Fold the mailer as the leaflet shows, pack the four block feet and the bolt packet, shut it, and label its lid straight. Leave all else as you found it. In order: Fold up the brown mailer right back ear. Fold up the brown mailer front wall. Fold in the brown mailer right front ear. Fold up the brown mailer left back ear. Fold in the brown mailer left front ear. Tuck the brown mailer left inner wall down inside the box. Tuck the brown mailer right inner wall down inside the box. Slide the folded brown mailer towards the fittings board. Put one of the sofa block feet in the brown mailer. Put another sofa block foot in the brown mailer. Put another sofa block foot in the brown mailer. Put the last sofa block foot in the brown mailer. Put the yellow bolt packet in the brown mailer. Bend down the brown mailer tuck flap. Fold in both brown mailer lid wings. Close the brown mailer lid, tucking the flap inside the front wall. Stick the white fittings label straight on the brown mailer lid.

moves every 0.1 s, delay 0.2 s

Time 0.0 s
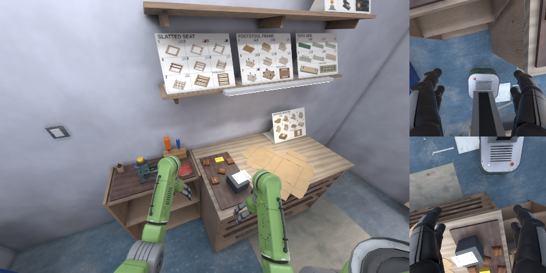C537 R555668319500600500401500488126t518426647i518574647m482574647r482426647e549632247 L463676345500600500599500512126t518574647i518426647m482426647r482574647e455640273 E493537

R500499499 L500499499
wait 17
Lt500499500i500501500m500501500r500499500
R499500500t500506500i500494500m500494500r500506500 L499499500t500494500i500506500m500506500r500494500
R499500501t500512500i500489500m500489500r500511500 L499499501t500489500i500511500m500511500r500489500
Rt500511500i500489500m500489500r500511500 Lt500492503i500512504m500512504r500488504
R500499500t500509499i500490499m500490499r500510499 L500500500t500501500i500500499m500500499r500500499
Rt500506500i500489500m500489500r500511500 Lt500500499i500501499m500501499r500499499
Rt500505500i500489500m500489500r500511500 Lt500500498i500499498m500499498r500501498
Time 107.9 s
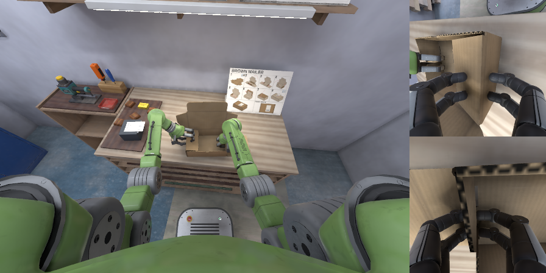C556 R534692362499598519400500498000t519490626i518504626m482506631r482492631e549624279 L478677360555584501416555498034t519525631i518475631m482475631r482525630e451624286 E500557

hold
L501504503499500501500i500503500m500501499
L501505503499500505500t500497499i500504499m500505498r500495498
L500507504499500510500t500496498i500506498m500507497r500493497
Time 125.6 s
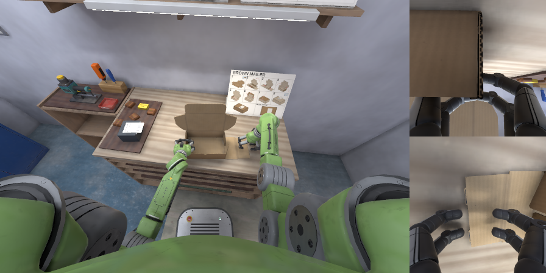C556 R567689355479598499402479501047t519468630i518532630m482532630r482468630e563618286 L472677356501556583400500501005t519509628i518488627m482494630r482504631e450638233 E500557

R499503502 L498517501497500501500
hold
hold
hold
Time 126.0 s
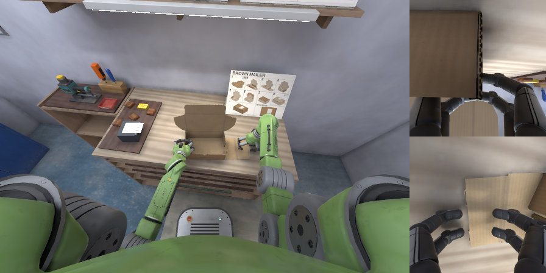C556 R567689354479598499402479501047t519468630i518532630m482532630r482468630e563619284 L472677355502556583400500502005t519509628i518487627m482494630r482504631e451637233 E500557

R502510504500499500500 L502502503500500500500
R500515505501499501500
R493510504501500505500
R488502502501500509500 Li500506498m500516492r500485491
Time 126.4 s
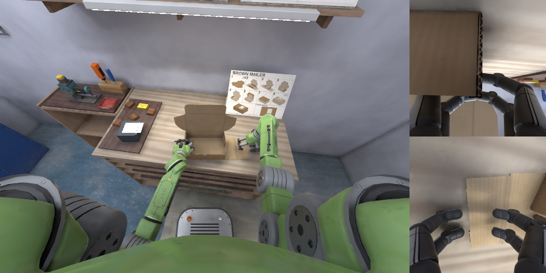C556 R567691354479598499402479501047t519468630i518532630m482532630r482468630e563619284 L472676355502556583400501502005t519509628i518488628m482494631r482504632e451637232 E500557

R492502500500500511500t500499501 L502503499t500495498i500507497m500517491r500483490
R499501501500500511500r500499501 Lm500517490
R501502502500500511500 Lt500494497i500507496
R502502502499500512500t499502500r500501500
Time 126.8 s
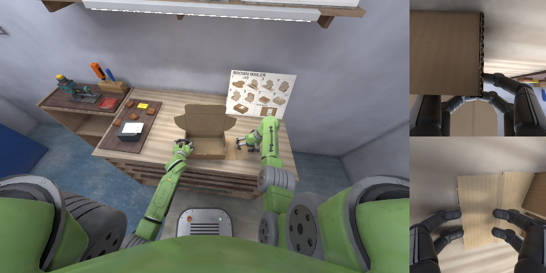C556 R564690354468595500405468500049t519467630i518532630m482532630r482467631e565619284 L472676355502555583400500502005t519509629i518488628m482495632r482505632e451637231 E500557

R502501502499500515500
R502499502500500517500
R502496502500500517500t500503500
R501493503500500517500r500502500
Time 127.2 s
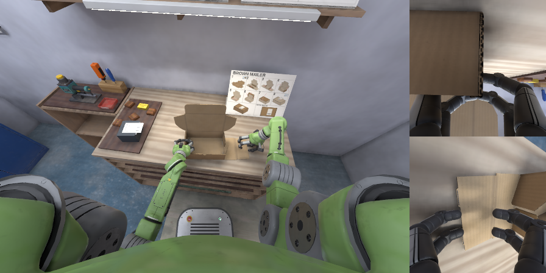C556 R564688354451587500413451501049t518467631i518532630m482532630r482467631e569617287 L472676355502555583400500502005t519509629i518488628m482495632r482505633e451637231 E500557

R500490503500500518500
R498488503501500517500e507496499
R495488503501500515500t500504500r500503500e503500496 Li500507497
R492488503500500513500e499503494 Le499498491
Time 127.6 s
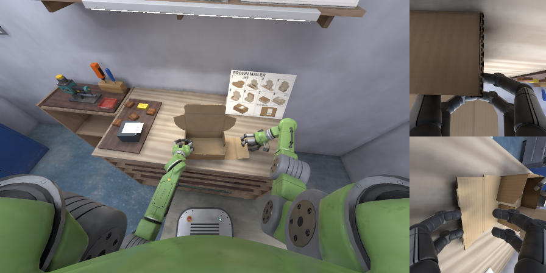C557 R564682354431573500427431501049t518467631i518532630m482532630r482466631e576614291 L472676354502556583400500502005t519509629i518488628m482495632r482505632e451637231 E500557

R488488503499500510500t501503500r500503500e493503491
R484489503499500508500e489501488 Lt500493496m500517489
R485494503500500506500t500499500r500500501e489502489 Li500507496
R488501502t500498500r500499500
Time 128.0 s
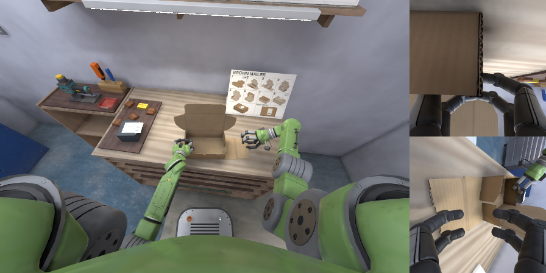C557 R559674354421561500439421501045t519470631i518532630m482532630r482469630e578614292 L472676354502556583400500502005t519509629i518488628m482495632r482505633e451637231 E500557

R501505502500500494500
R515508502500500485500r500499500
R519511503499500480500t500499500
R518514503499500478500
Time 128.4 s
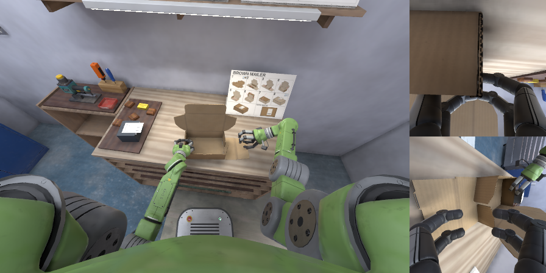C557 R557673354423564501436423500047t519469630i518532630m482532630r482469631e575615290 L472676354502555583400500502005t519509629i518488628m482495632r482505633e451637231 E500557

R516518502500499478500
R513521502500499478500
R506528502499500479500
R498531502500500480500
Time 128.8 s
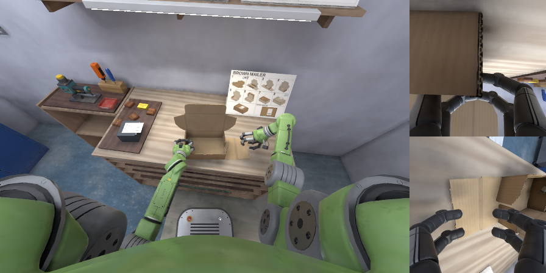C557 R565679354448585500415448500048t519468630i518532630m482532630r482468631e571617286 L472676354502555583400500502005t519509629i518488628m482495632r482505633e451637231 E500557

R480522502500500487500
R464511502
R464505502500500497500
R472502502500500496500
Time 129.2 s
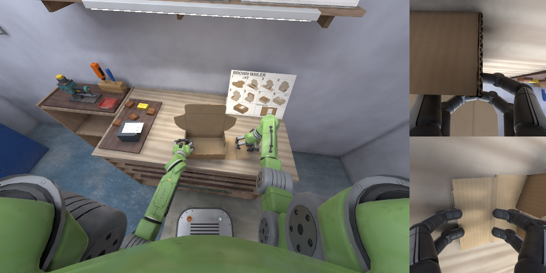C557 R560689354469595500405469500048t519468630i518532630m482532630r482468631e564622283 L472676354502555583400500502005t519509629i518488628m482495632r482505633e451637231 E500557

R479498503500500496500
R484494503500500497500
R487489502
R488485501
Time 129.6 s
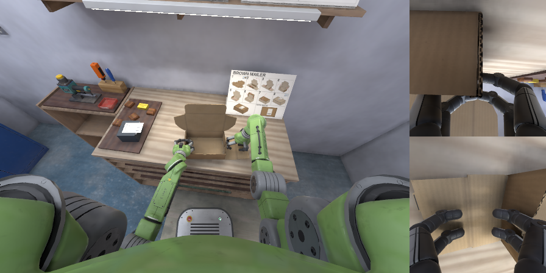C557 R548687354475597500403475500048t519468630i518532630m482532630r482468631e559622280 L472676355502555583400500502005t519509629i518488628m482495632r482505633e451637231 E500557

R488481502500500502500
R487480503499500505500
R487480503499500509500
R488482503500500511500
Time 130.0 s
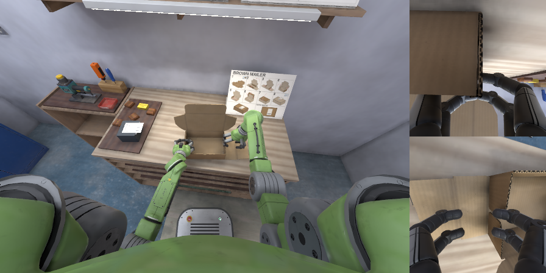C556 R542679354474597501403474500048t519468630i518532630m482532630r482468631e557620279 L472676355502555583400500502005t519509629i518488628m482495632r482505633e451637231 E500557

R493491502500500508500
R499499502
R501502502
hold
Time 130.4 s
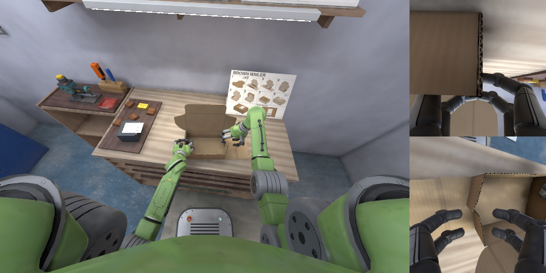C556 R537672354463593501407463500048t519468630i518532630m482532630r482468631e557617279 L472676355502555583400500502005t519509629i518488628m482495632r482505633e451637231 E500557

hold
hold
R501503501
R501502501
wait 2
R501503502
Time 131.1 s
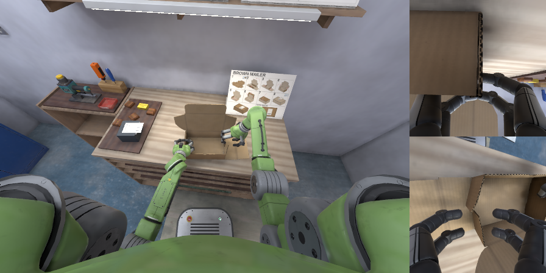C557 R537672354463593500407463501048t519468630i518532630m482532630r482468631e557617279 L472676355502555583400500502005t519509629i518488628m482495632r482505633e451637231 E500557

hold
R512504502499499498500
R531506502499499495500
R543508502500500493500
R547508502500500493500
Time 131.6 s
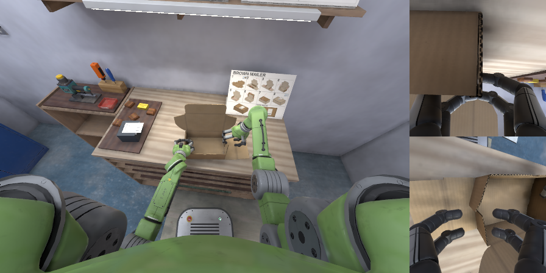C556 R541672354465594500406465500048t519468630i518532630m482532630r482468631e558617280 L472676355502555583400501502005t519509629i518488628m482495632r482505633e451637231 E500557

R547508502500500493500
R546510502500500492500
R535517502500500493500
R517530501
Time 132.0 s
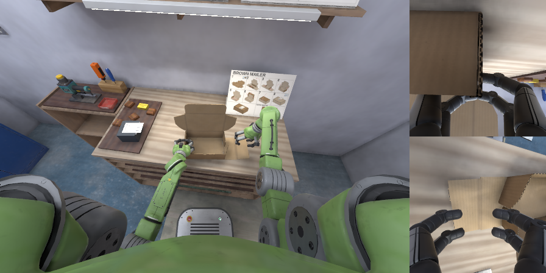C557 R561675354474597500403474500048t519468630i518532630m482532630r482468631e562617281 L472676355502555583400500502005t519509629i518488628m482495632r482505633e451637231 E500557

R504532502
R500523502
R500513502
hold
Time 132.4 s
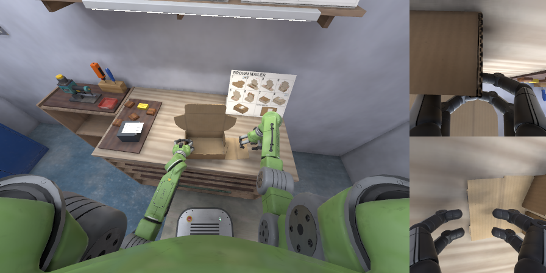C557 R568685354479598500402479500048t519468630i518532630m482532630r482468631e564620282 L472676354502555583400500502005t519509629i518488628m482495632r482505632e451637231 E500557

hold
hold
R498513503
R495522504
R490516504500500505500
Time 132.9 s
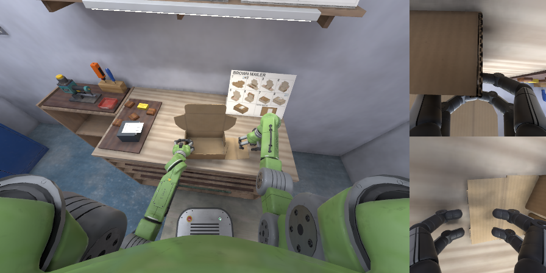C557 R568686354479598500402479500048t519468630i518532630m482532630r482468631e564621282 L472676355502555583400500502005t519509629i518488628m482495632r482505633e451637231 E500557

R486505503500500509500
R490502501499500510500
R496502501500500511500
R499502502500500512500t500504500
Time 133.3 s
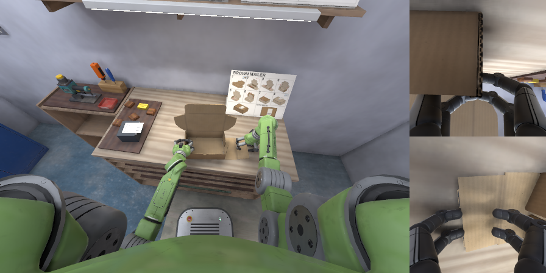C556 R563691354473596500404473500049t519467630i518532630m482532630r482467630e564622283 L472676355502555583400500502005t519509629i518488628m482495632r482505633e451637231 E500557

R500502502499500513500r500504500
R500501502499500515500t499505499r500505499
R500499502500500517500t499506499
R500496502500500518500r500505499
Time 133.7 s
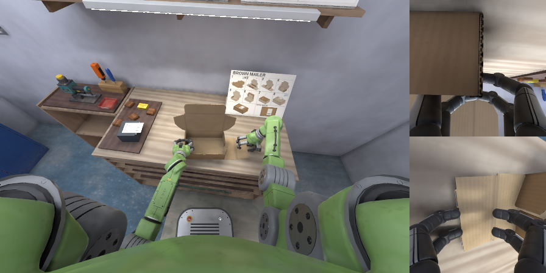C556 R563689355459591500409459500051t519465631i518532630m482532630r482465631e567621286 L472676355502555583400500502005t519509629i518488628m482495632r482505633e451637232 E500557

R500493502500500518500t500506500r500505500
R498490503500500518500r500505500 Li500506497
R496488503500500517500
R494488503500500515500
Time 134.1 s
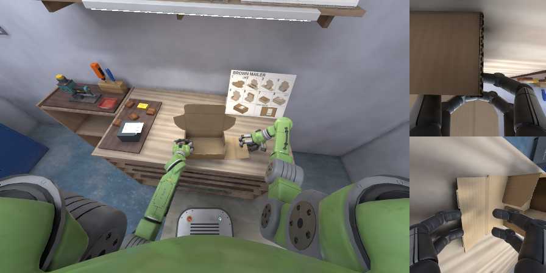C557 R563684354438579499421438500049t518467630i518532630m482532630r482467630e573618289 L471676355502556583400500502005t519510629i518489628m482495632r482505633e451637231 E500557

R492489503500500513500r500502501
R488488502500500511500
R484489502500500508500t501501501r500499502
R485494503500500506500t501500501r500499501
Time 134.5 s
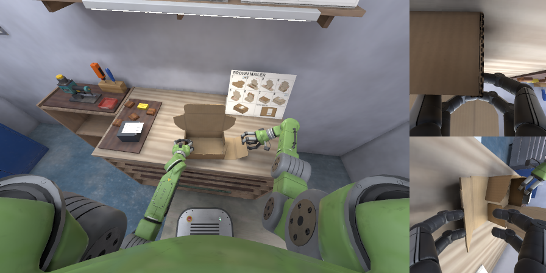C556 R561677355423564500436423500045t518471630i518532630m482532630r482471629e578614292 L471676355502556583400500502005t519510629i518489628m482495632r482505632e451637231 E500557

R489500503t501499500r500498500
R502505503499500494500t500499500r500498500
R514508503499500484500t500499500
R518511503500500480500t500499501
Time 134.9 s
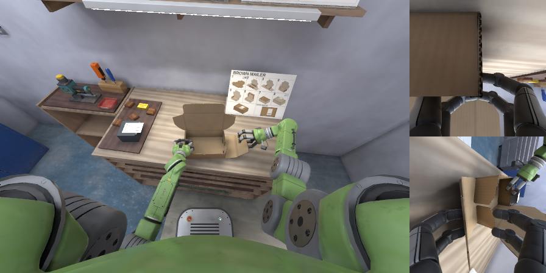C557 R554672354418558500442418500046t519470631i518532630m482532630r482470631e576614291 L472676355502555583400501502005t519509629i518488628m482495632r482505633e451637231 E500557

R518514502500499479500t500499501
R516517502500499478500
R513521502500500478500
R507527502500500478500t500500499
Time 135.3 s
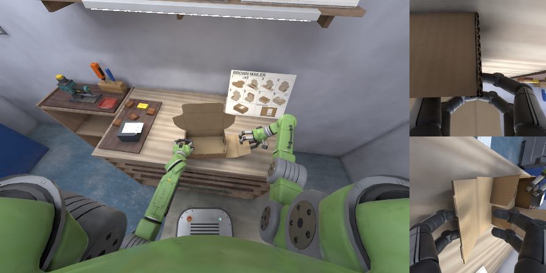C557 R561677354437578500422437500047t519468632i518532630m482532630r482468631e572615288 L472676355502555583400501502005t519509629i518488629m482495632r482505633e451637231 E500557

R498530502500500479500
R479521502500500487500e477514482
R463511502
R461506501500500498500r500508498 Li501507497
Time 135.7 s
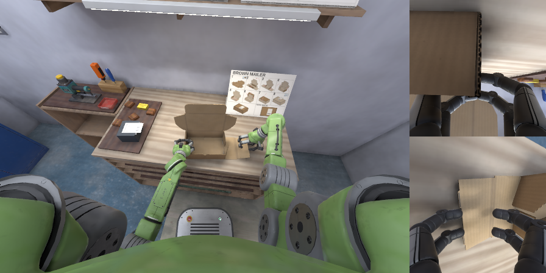C557 R564687354465594500406465500047t519468631i518532630m482532630r482468631e566620284 L472676355502555583400501502005t519508629i518487629m482495632r482505633e451637231 E500557

R466505501499500498500r500521497 Lt500492496i500506496
R470504501499499499500r500529493
R472499501499498500500r500536489 Lt500484493i500501500
R474492502499498502500r500543485
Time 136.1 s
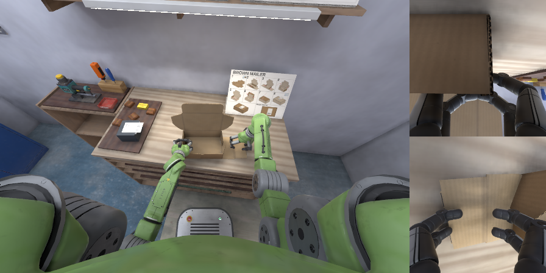C556 R553687355475597501403475501047t519468631i518532630m482532630r482442636e560621282 L470675354501556583400499502008t519518632i518494626m482495632r482505633e451637231 E500557

R477491501r500548482
R481499501r500550482 Lt499477490
R503508502499500501500r500552481 L501502502500500500500m500518489
R504512502499500501500r500553480
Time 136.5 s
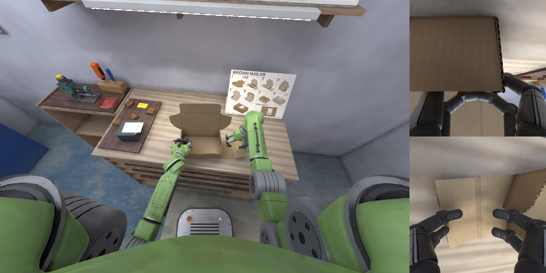C556 R547681355481598501402481501047t519468631i518532630m482532630r482438638e556620281 L470675354501556583400498503014t519525635i518495626m482495632r482505633e451637231 E500557

Rr500544483 Lt501480490m500517490r500483489
Rr500539487 Lt501483491m500516489r500484488
Rt500499500r500538488
Rt500497502r500522498 Lm500515489r500485489
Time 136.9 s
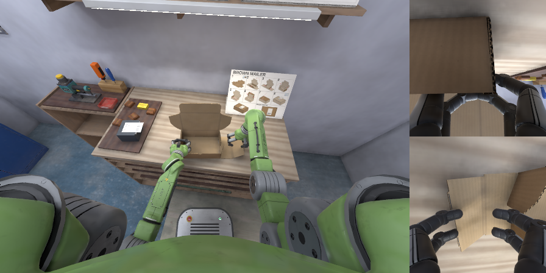C556 R551680356485599502401485503046t519469630i518532630m482532630r482458628e557619280 L468675354500557582400496503008t518519634i518495626m482495632r482505633e452636231 E500557

R488514500498498506500t500497504i500496499m500496499r500515501
R476516499498496510500t500499504i500494498m500495498r500513501 L508502504m500514490r500486489
R464516498497495513500t500500502i500496499m500497499r500515500 Lm500513490
R462508497496495514500t500499499i500503501m500503501r500519499 Lr500487490
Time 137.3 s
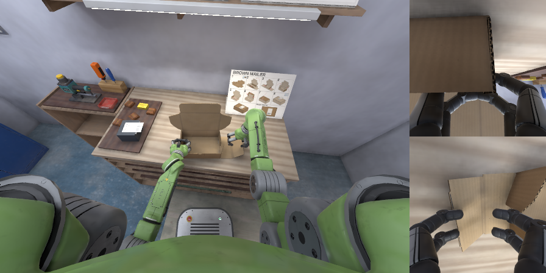C556 R550680356483599502401483503047t519469630i518531630m482531630r482457629e557619281 L468675354500556583400496503008t519519634i518495626m482495632r482505632e452636231 E500557

R466499497497497513500r500530494 Lt500477489m500512490
R471496498498498515500r500540490 Lm500511490r500488490
R474500498497497518500r500546487 Lm500511491r500489491
R479508498496497517500t500500501r500545485 Lm500511492
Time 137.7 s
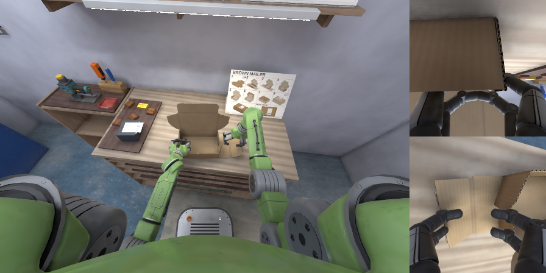C556 R542675356476597501403476501046t519468631i518530630m482530630r482436637e556617281 L467675354500557582400495503017t519527636i518495626m482495631r482505631e451636231 E500557

R492505503497498512500r500514495 Lt500487494i500502499m500510493r500490492
R499499503499499508500t500501500r500494504 Lt500494496i500507496r500490493
Rt499500500r500488507 Lt500494497i500509495m500513493r500487492
Rr500490505
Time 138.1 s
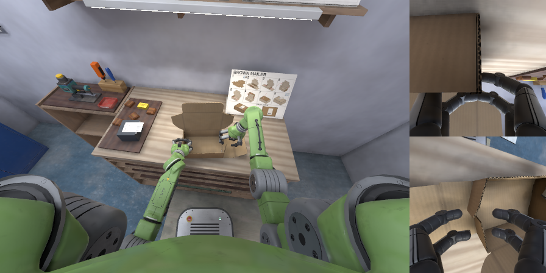C557 R534673354462592498408462500048t519468632i518532631m482532630r482481624e557616280 L470675354501556583400497503005t519510630i518489628m482495629r482505630e452636230 E500557

R500501500t500500499r500494502 Lt499495497i500507496m500513494r500487494
Lt499497498i500503498m500509496r500490496
R504503503 L502503502t500498499i500502499m500509497r500491497
R521505505500499496500 L502505502r500490496
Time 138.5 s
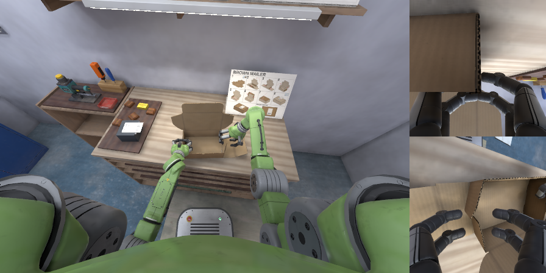C556 R534673354459591498409459499048t518468631i518532631m482532630r482469631e557616281 L470675354501556583400498503005t519511631i518489628m482495630r482506630e451636230 E500557

R539505506500499492500 L502508501
R546505506500500490500 L502510500i500503498m500511495r500489494
R547505506501500490500 L502512500t500497499i500505498m500512494r500487493
R546507506501500490500 L501515500i500506497m500514493r500486492
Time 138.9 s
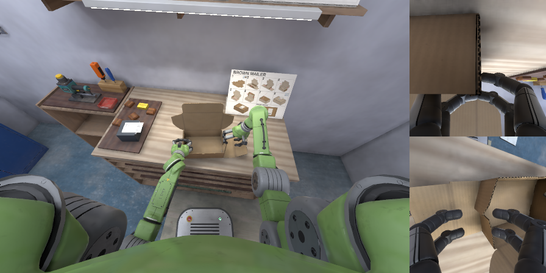C557 R542673354464593498407464498047t519468630i518532631m482532630r482468631e559616282 L470675354501556583400498503006t519511631i518489627m482495632r482506632e451637230 E500557

R542510507500500491500 L501517500t500496498i500507496m500515491r500485491
R526523506500500494500 L501518500t500492495i500505499m500516491r500483490
R509534505 Li500506498m500517490r500482489
R501530504 Lr500482490
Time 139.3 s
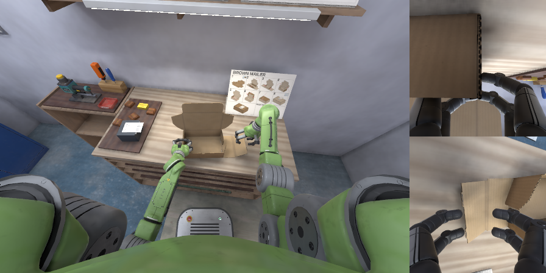C556 R562675357477597499403477498048t519468630i518532631m482532630r482468631e563616286 L470676355501554584400498502005t519511630i518489626m482495631r482506632e451637232 E500557

R500518503 Li500506498
R500509504
hold
R501504503
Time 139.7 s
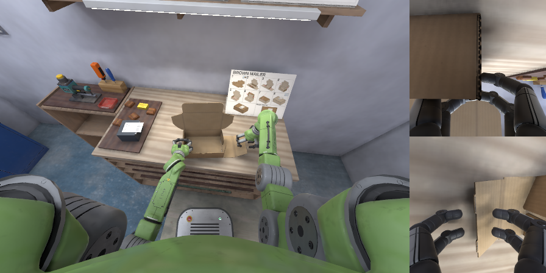C556 R564685357479598499402479498048t519468630i518532631m482532630r482468631e563620286 L470676355501554584400498502005t519511630i518489627m482495631r482506631e451637232 E500557

hold
R501504504
R497507507500499505500
R491511510499497509500
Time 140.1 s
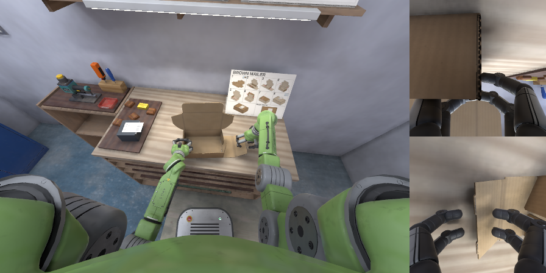C556 R564686357479598500402479498048t519468630i518532631m482532630r482468631e563620286 L470676356501554584400498503005t519511630i518489627m482495631r482506632e451637232 E500557

R476510508499498507500
R462507504500500504500
R463505501500500500500
R472502501500500497500
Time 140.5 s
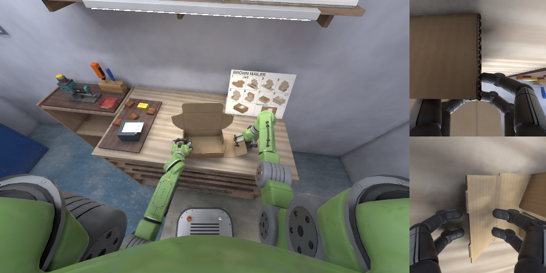C556 R558688359471596498404471496048t519468630i518532631m482532630r482468631e563620289 L470676355501554584400498502005t519511630i518489627m482495631r482506631e451637232 E500557

R480499502500500496500
R483496502500500497500
R485490503500500498500t500502500
R485485503r500504499
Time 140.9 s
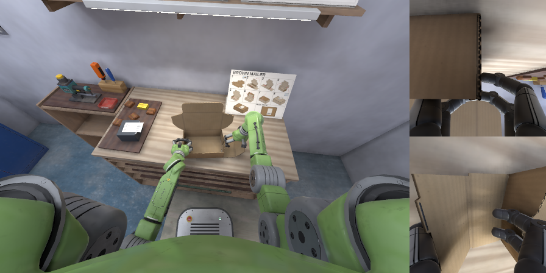C556 R545687358474597499403474495049t519467630i518532631m482532630r482466631e558620286 L470676356501554584400498502005t519511630i518489627m482495631r482506632e451637232 E500557

R484482503499500503500
R483482503499500506500t500506500r500506499
R482483503499500510500r500507499
R483486503499499512500t499507500r500507499
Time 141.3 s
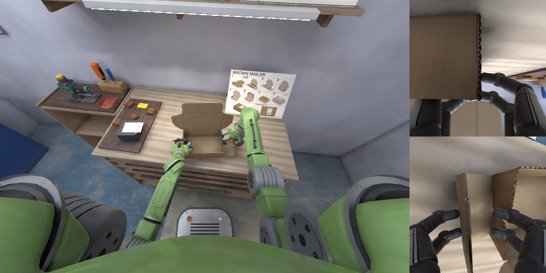C556 R539679358476597499403476496052t519464631i518532631m482532630r482464631e555618285 L470676356501554584400498503005t519511630i518489627m482496631r482506632e451637232 E500557

R490494503499499509500t499505500
R498500503499500504500t500503501r500503500
Rt500502501
Rt500501500
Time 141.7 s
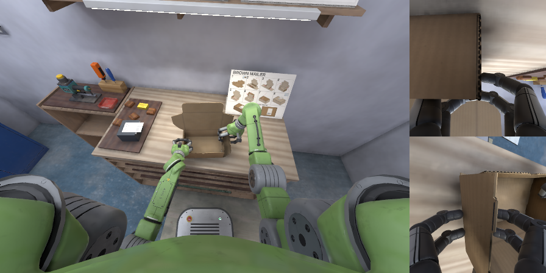C556 R533671358464593499407464495046t518470631i518532631m482532630r482470630e556615285 L470676356501554584400498503005t519510630i518489627m482495631r482506631e451637232 E500557

R503503503499500502500t500503499i500497500m500497500
R516504503499500511500t500501499i500495500m500495500
R531504503499501520500r500500501
R537502504499501524500i500495500m500495500r500499500
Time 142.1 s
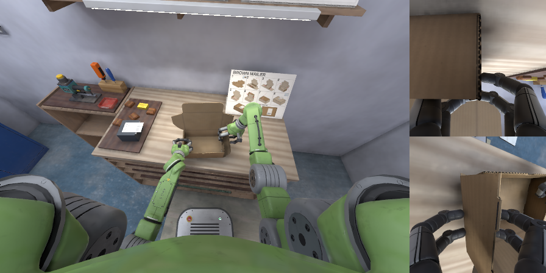C556 R533671358462592498408462496045t518471632i518531631m482531630r482471630e556615285 L470676356501554584400498503005t519510630i518489627m482495631r482506631e451637232 E500557

R535498504499501524500i500495500m500495500r500499500
R530492505499501524500t500503499i500496499m500496499r500505499
R528489506499500522500t500507498i500492497m500492497r500511497
R534502506499500515500t500504500i500499500m500499500r500504500e522498509 Le499498490
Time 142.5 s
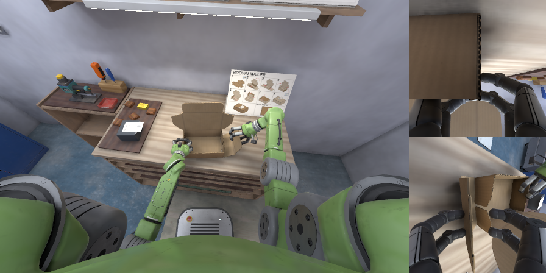C556 R546669358433575498425433498038t518472631i518525630m482525630r482471630e568613290 L470676356501554584400498503005t519510630i518489627m482496631r482506631e451637232 E500557

R539521506500500507500t501500500i500498500m500498500r500501500
R529536506500500503500t500503499i500495499m500495499r500504499
R513542506t500499500i500501501m500501501r500500501
R488534505t500501500i500503501m500503501
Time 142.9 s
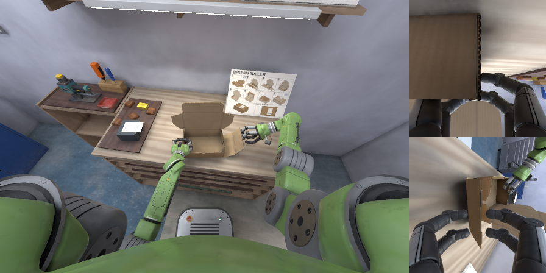C556 R560668358418556497444417498029t518476630i518521630m482521629r482477630e581611298 L470675356501554584400498503005t519510630i518489627m482495631r482506632e451636232 E500557

R467520504t500499501
R457511503
R457506503m500502501
R465499503
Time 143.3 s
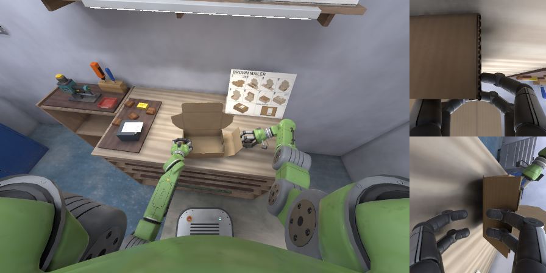C556 R555679358417556497444417498029t518477630i518522630m482522630r482477630e579616299 L470675355501554584400498503005t519510630i518489627m482495631r482506631e451636231 E500557

R472493502499500498500e476508474
R473492502499500492500e474507472
R473494503500500487500
R475498503500500482500
